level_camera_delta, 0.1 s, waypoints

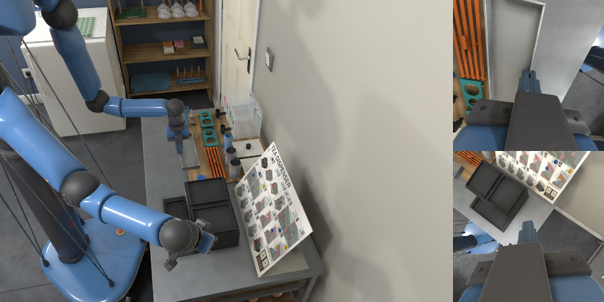R -27 874 537, 31 82 48, 84 0 -54, 0. L -180 1089 1115, 2 100 -9, -97 0 -22, 2. Base. Camera 1194, 2 70 72, 100 -3 0

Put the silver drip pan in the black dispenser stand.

R500501500500500500501 L476451415500500500498 B500501500
